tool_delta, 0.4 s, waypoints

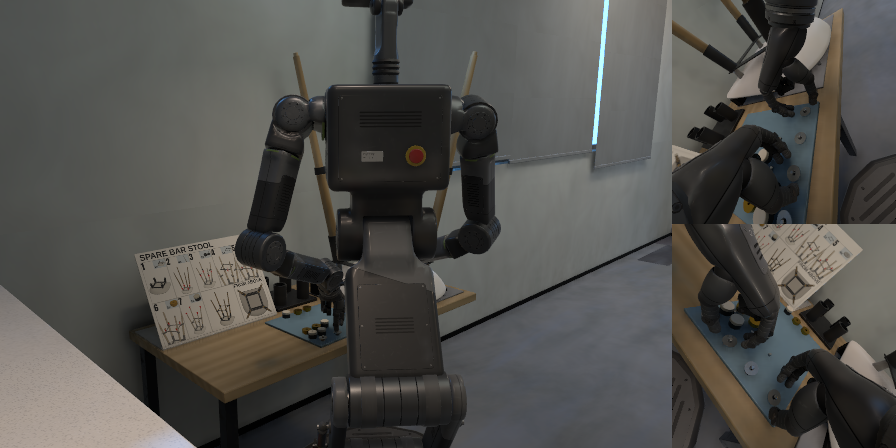R 91 673 1766, 0 100 -1, -89 0 45, 35, tips 15 22 125, 24 71 125, 6 72 125, -10 40 66, -21 39 60. L 2 674 1679, 0 100 0, -12 0 -99, 35, tips 15 -22 124, 24 -72 126, 6 -71 125, -10 -40 66, -22 -39 60. Base. Camera 1266, 0 21 98, 100 0 0

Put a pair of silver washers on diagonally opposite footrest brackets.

R499501520500500500501t500500500i500500500m500500500r500500500l500500500 L500500521500500500501t500500500i500500500m500500500r500500500l500500500 B500500500
